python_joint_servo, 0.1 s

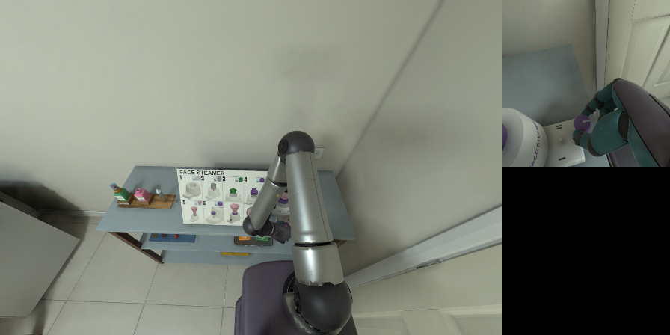R joints -5 67 26 124 92 -72 68, 359 -15 66, 56 -30 -77, -54 -84 -7, 11, tips 16 27 124, 16 62 125, 6 45 63, -10 43 56, -22 42 50. Torso joints 790. Base. Head 0 49. Camera 21 154 873, 66 0 -75, 0 -100 0
arm.servo_j([-0.081, 1.172, 0.456, 2.159, 1.607, -1.260, 1.193])
arm.gripper.move(0.011)
arm.move_thumb(0.016, 0.027, 0.124)
arm.move_index(0.016, 0.062, 0.125)
arm.move_middle(0.006, 0.045, 0.063)
arm.move_ring(-0.010, 0.043, 0.056)
arm.move_little(-0.022, 0.042, 0.050)
torso.move(0.790)
base.move(0.000, 0.000, 0.000)
head.move(-0.001, 0.849)

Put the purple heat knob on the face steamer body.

arm.servo_j([-0.062, 1.172, 0.440, 2.063, 1.610, -1.253, 1.085])
arm.gripper.move(0.000)
arm.move_thumb(0.018, 0.041, 0.120)
arm.move_index(0.017, 0.049, 0.121)
arm.move_middle(0.006, 0.044, 0.063)
arm.move_ring(-0.011, 0.042, 0.056)
head.move(-0.002, 0.849)
